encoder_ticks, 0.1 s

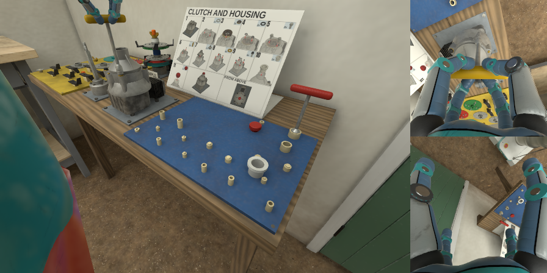R joints 121 70 -78 96 127 -109 -32, 383 -249 1301, 0 0 -100, 0 100 0, 126, tips 0 -73 123, 72 0 123, 0 72 123, -72 0 123. L joints 61 120 -71 112 -71 76 -140, 296 564 1056, 0 1 -100, -84 -54 -1, 18, tips 0 15 122, 16 0 122, 0 -17 122, -16 0 122. Torso joints 482. Base. Head 47 37. Camera 135 64 1089, 54 58 -61, 73 -68 0
3428,2847,1166,3137,3488,806,1680,126,0,-73,123,72,0,123,0,72,123,-72,0,123,2747,3411,1243,3324,1238,2915,452,18,0,15,122,16,0,122,0,-17,122,-16,0,122,482,0,0,2048,2585,2474

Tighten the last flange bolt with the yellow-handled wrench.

3428,2847,1166,3137,3488,806,1680,126,0,-73,123,72,0,123,0,72,123,-72,0,123,2746,3409,1246,3324,1232,2918,337,4,-2,-2,112,-2,6,113,-8,3,111,8,5,107,482,0,0,2048,2584,2473
